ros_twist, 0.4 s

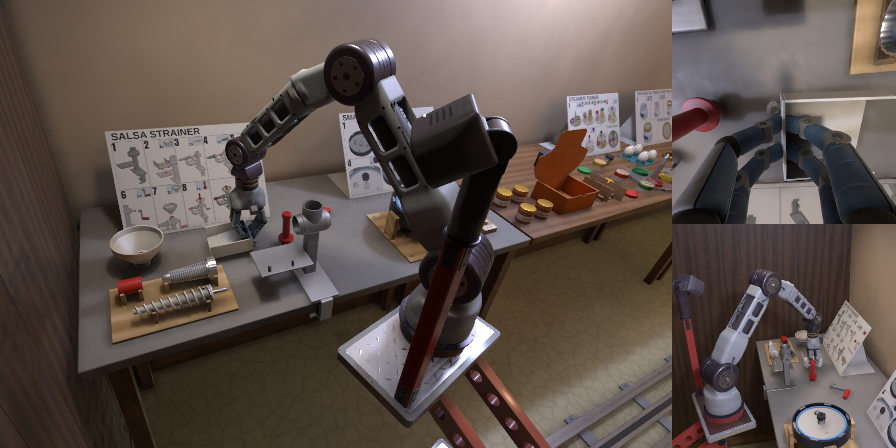R 812 164 53, 0 0 -100, 32 95 0, 0, tips 18 -7 146, 18 6 146, -18 6 146, -18 -7 146. Base. Camera 13 639 734, 57 -59 -57, -67 -74 10

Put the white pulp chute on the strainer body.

twist: {linear: {x: -0.155, y: 0.035, z: 0.150}, angular: {x: 0.02, y: 0.00, z: -1.22}}
gripper: {position: 0.000}
thumb: {thumb_x: 0.000, thumb_y: 0.006, thumb_z: -0.008}
index: {index_x: 0.000, index_y: -0.010, index_z: -0.015}
middle: {middle_x: 0.000, middle_y: -0.012, middle_z: -0.017}
ring: {ring_x: 0.000, ring_y: 0.008, ring_z: -0.015}
cmd_vel: {linear: {x: 0.000, y: 0.000}, angular: {z: 0.000}}
